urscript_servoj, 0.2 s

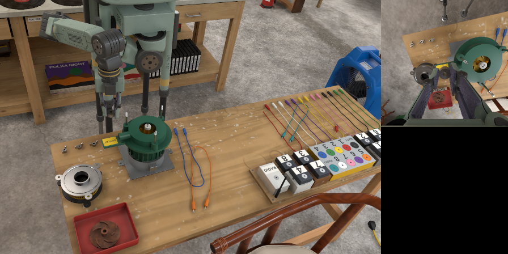R joints 100 110 -61 113 -60 106 -146, 523 -231 241, 0 -1 -100, 20 98 0, 23. Torso joints 613. Base. Camera 1357 -430 998, -62 38 -69, 41 90 13
servoj([1.7522, 1.9172, -1.0722, 1.9795, -1.0410, 1.8520, -2.5431])
rq_move(206)
set_torso([0.613])
set_base([0.000, 0.000, 0.0000])

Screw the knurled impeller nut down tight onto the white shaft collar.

servoj([1.6356, 1.9438, -1.0314, 2.0055, -0.9779, 1.8488, -2.5828])
rq_move(226)
set_base([0.000, 0.000, -0.0001])
